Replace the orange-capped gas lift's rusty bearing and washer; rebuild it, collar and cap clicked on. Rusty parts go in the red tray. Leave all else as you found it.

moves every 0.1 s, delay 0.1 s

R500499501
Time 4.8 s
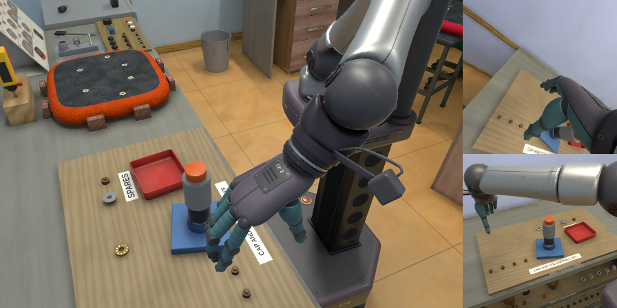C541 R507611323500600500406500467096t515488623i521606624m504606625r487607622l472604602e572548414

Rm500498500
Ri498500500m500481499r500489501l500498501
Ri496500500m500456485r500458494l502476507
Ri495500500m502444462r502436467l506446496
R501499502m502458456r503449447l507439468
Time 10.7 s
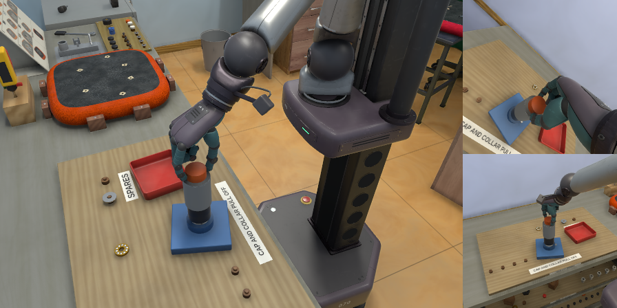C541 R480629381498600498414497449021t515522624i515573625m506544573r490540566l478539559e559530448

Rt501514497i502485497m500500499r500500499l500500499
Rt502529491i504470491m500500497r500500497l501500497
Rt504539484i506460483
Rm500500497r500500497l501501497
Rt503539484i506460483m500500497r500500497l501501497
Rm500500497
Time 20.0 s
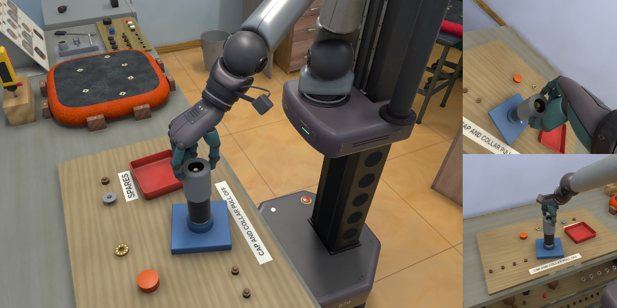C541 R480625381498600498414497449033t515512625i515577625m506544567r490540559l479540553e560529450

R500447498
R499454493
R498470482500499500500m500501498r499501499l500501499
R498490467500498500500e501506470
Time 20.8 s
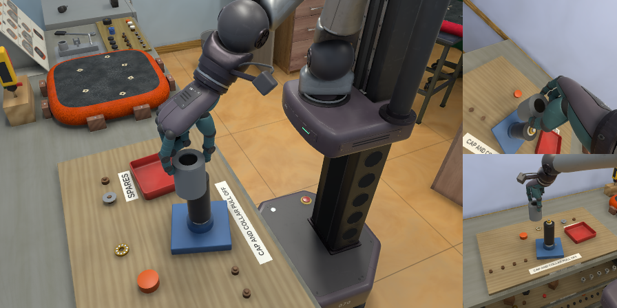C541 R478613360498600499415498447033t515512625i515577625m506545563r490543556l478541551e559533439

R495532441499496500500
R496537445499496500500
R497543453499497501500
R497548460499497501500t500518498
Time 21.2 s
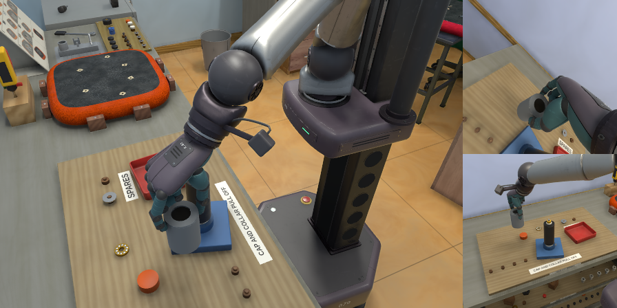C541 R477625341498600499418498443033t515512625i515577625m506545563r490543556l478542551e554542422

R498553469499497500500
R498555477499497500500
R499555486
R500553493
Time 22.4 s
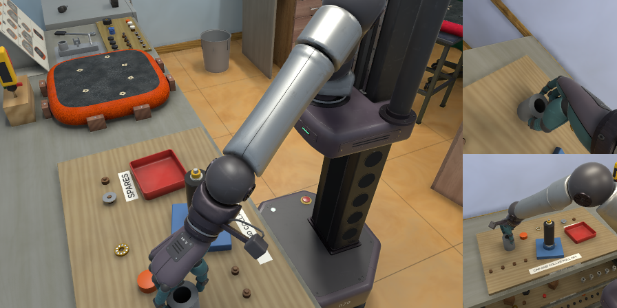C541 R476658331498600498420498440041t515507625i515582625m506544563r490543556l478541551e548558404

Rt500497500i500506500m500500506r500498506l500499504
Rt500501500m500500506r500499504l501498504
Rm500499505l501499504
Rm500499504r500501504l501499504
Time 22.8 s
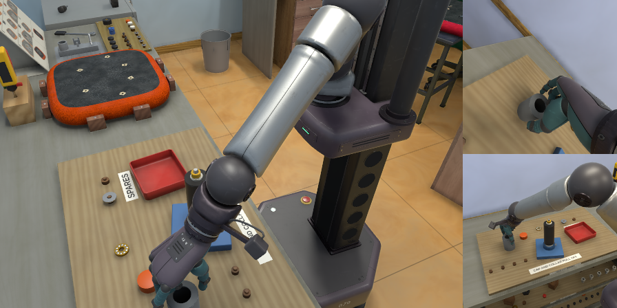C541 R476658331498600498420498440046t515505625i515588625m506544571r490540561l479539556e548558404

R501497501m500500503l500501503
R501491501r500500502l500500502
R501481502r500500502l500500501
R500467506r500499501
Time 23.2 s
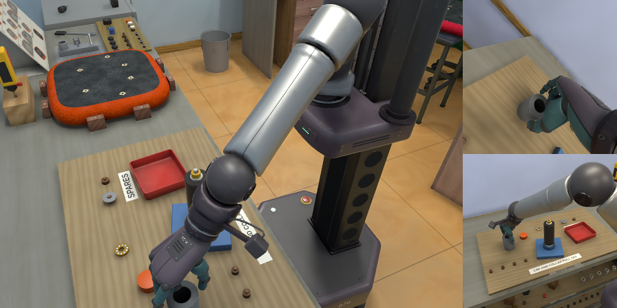C541 R476656331498600498420497440046t515505625i515588625m506544574r490541565l479539559e548557405

R501456513t500505500i500494500r500499501
R502454528500501500500t500511500i500488500
R504457543500503500500i500488500
R505462555500504500500t500510500i500488500
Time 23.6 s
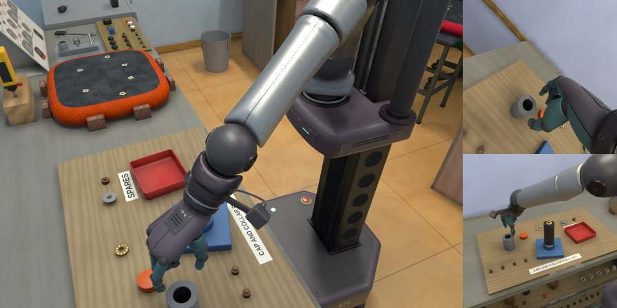C541 R476642338498600498419497441032t515514625i515578625m506544574r490540566l478539560e551548414

R506463559500504500500t500509500i501495500
R506465561500504500500t500504500i500498500
R506465561501505500500t500502499i500494499m500500499
R506466561501505500500t500503500i500497500m499500500
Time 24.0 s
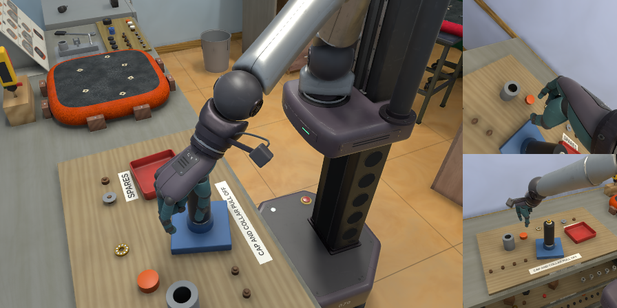C541 R478630358497600498416497445022t515520625i515572625m506544574r490540566l478539560e556537431

R506466560501504500500t500505499i500494499m500500499
R505470554500503500500t500502500i500501500m500500501
R504476546i500501500
R503490532m500500501
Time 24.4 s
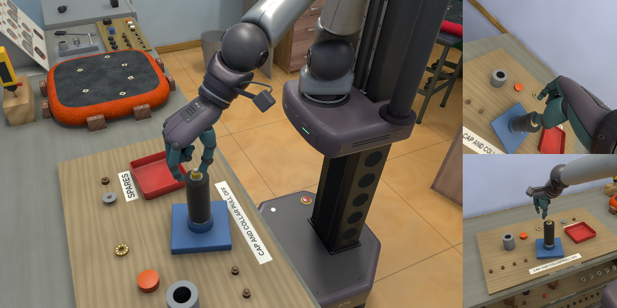C541 R480620376497600498414497449018t515524624i515570625m506543574r490540566l478539560e561530449

R502501520
R501506510
hold
hold
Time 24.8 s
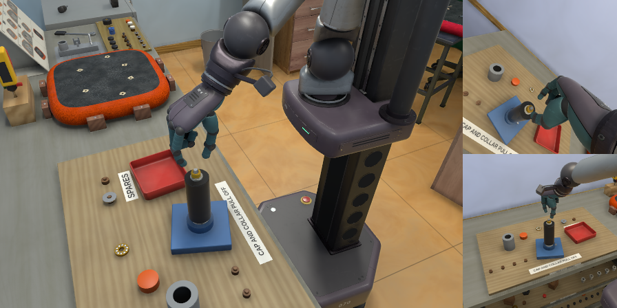C541 R480621381497600498414497449019t515523624i515571625m506543574r490540566l478539560e561529452

hold
R500509502
R500518502
R500525502
R501523501t500505500i500496500
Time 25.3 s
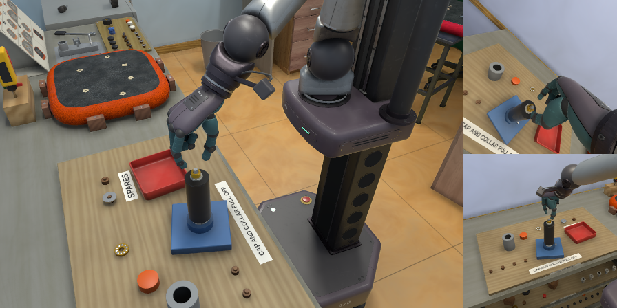C541 R480624381498600498414497449019t515523624i515571625m506543574r490540566l478539560e560530450

R501516501500500500500
R501509501i500496500
Rt500504500i500496500
Rt500504500i500496500
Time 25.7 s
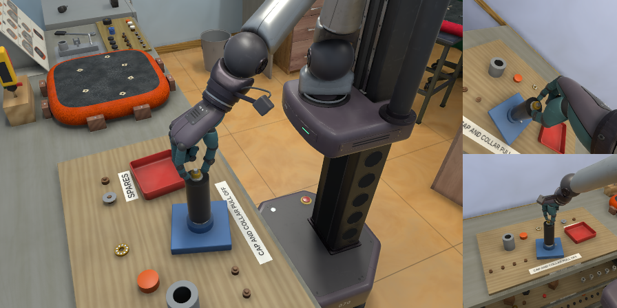C541 R480630381498600499414497449012t515528624i516567625m506543574r490540566l478539560e560530447

Ri500496500
Rt500504500i500496500
Rt500504500i500495500
Rt500501500i500495500
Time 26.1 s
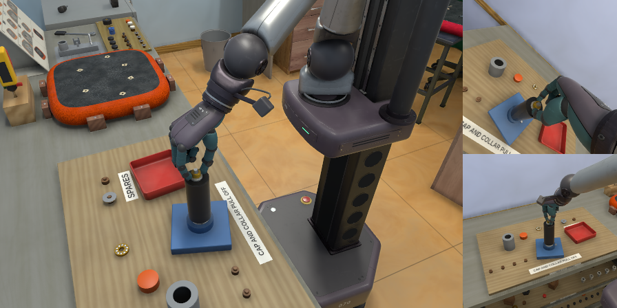C541 R480630381498600499414497449006t515532624i516562626m506543574r490540566l478539560e560530447

Rt500505499i500495499
Rt502516494i503484494m500500497r500501498l500501498
Rt503527489i505474488r500500497l501500497
Rt503530487i505472486m500500497l501501497
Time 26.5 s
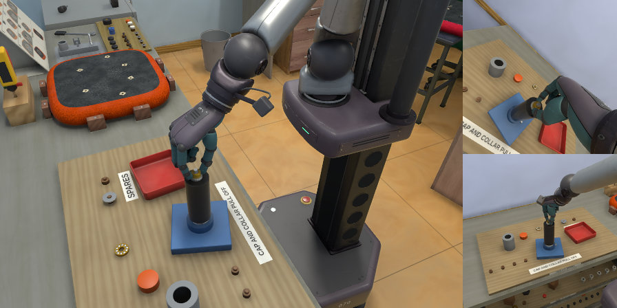C541 R480630381498600499414497449003t516534624i516560625m506544572r490541564l478539558e560530447

Rt503530487i505471486m500500497r500500497l501501497
Rm500500497r500500497
R501497501m500500497l500500498
R501495501m500500497r500500497l500500498
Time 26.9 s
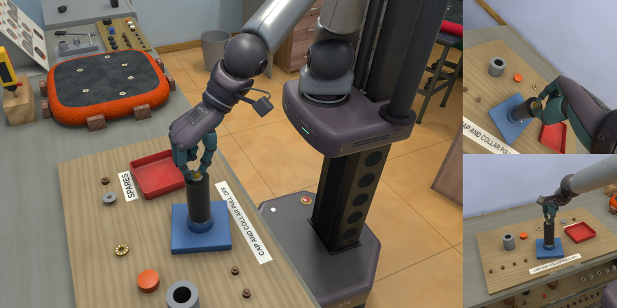C541 R480630381498600499414497449003t515534624i517560625m506544569r490540561l479540555e560530447

R500492501
R500489501m500500497r500501497l500501498
R500489501e504499504
R501491502t504530487m500500497l500501498
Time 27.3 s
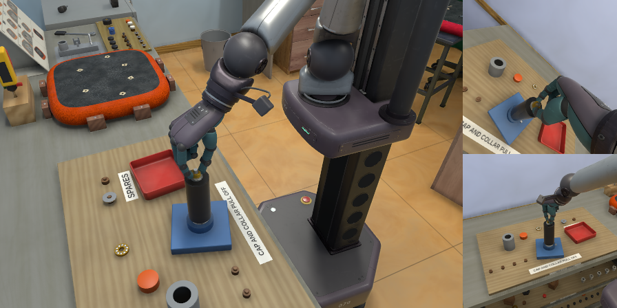C541 R480627381497600499414497449002t514534624i517559625m506544566r490541558l479541552e560530448

Rr499501499
hold
Rt506530487m500501499
Rr500501499
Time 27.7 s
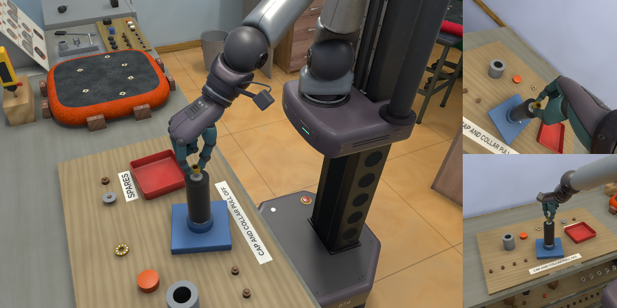C541 R480627381498600499414497449002t514534624i517560625m506544564r490542557l478541551e561530448

R501498501t506527489i504474488m500501499
R501493501t506523491i503478490r500501499
R501487500t505519493i502481493
R504484496t504517494i503484494
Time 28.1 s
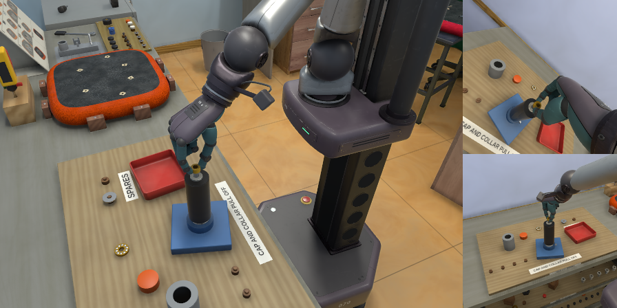C541 R480626381498600499414497449003t516534624i516560625m506545563r490542556l478541551e561530449

R508487489500499500500t502516495i503486495
R516499480500498500500t500514496i502486495
R521514471500497500500t500513496i502487495
R527526464500495500500t500513496
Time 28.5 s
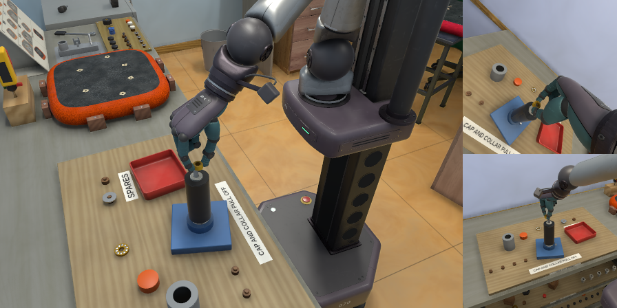C541 R484624375498600499415497448004t516533624i516560625m506545563r490543556l478541551e562530448

R528533460500495500500t501513496i502488496
R529538461500494500500t501512496
R526542465499494500500i502489496
R522546471499494500500
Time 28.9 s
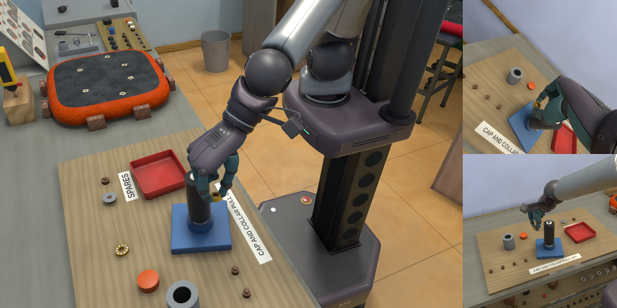C541 R493636362498600499418498442004t516533624i516560625m506545563r490543556l478541551e564535435

R518549476499495500500
R513550483500496500500t500511497
R509549489500497500500
R506540495
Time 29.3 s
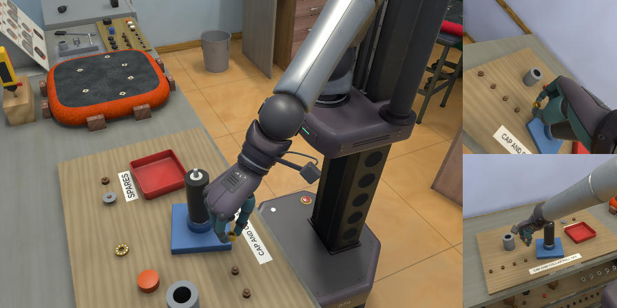C541 R498653354498600499422498438004t516533624i516560625m506545563r490543556l478541551e564542422

R503530498
R501517500499499500500
hold
hold
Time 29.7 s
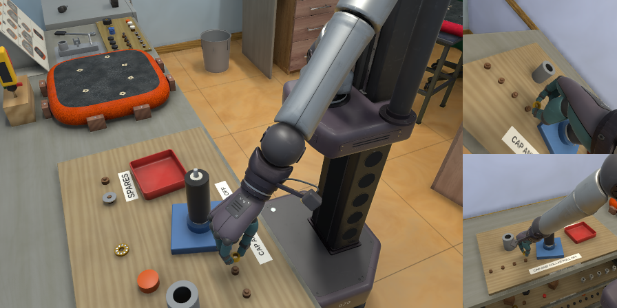C541 R499661354498600498422497437004t515533624i516560625m506545563r490543556l478541551e563546416

hold
hold
R500504502
R500509502t502512496i501489497
R500515502
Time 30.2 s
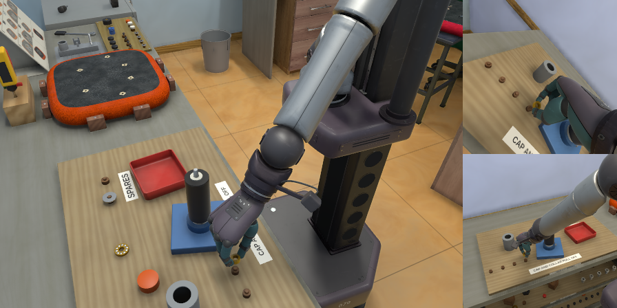C541 R499662354498600498423497437004t515533624i516560625m506545563r490543556l478541551e563546416

R499517501
R500517501
R500513501t501508498i501491497
R501508501t500503499i500497499
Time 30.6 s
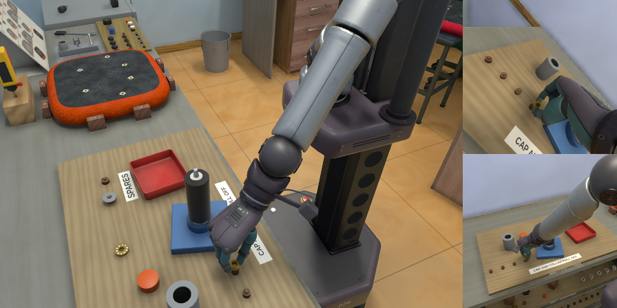C541 R499668354498600498423497437004t516534624i516561626m506545563r490543556l478541551e562549412

R500504501t500499500i500501500
Rt500497500i500503500
Rt500495500i500505500
Rt500491500i500509500m500499505r500500503l500500503
